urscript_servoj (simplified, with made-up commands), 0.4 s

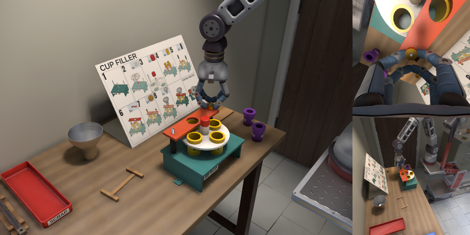R joints -17 17 118 0 45 -16, 732 135 160, 0 0 -100, 83 56 0, 18, tips 18 -16 146, 18 17 146, -18 5 142, -18 -5 141. Torso joints 374. Base. Camera 236 836 657, 57 -61 -55, -74 -68 -1
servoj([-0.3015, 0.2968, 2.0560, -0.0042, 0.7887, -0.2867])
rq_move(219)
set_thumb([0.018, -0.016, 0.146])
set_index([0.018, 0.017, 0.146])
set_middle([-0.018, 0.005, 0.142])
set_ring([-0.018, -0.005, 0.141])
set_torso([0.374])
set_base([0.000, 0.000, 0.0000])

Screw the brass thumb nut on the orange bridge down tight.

servoj([-0.3096, 0.2656, 2.1000, -0.0048, 0.7783, 0.6496])
rq_move(249)
set_thumb([0.018, 0.013, 0.131])
set_index([0.018, -0.023, 0.122])
set_middle([-0.018, -0.021, 0.125])
set_ring([-0.018, 0.022, 0.124])
set_base([0.000, 0.000, 0.0002])
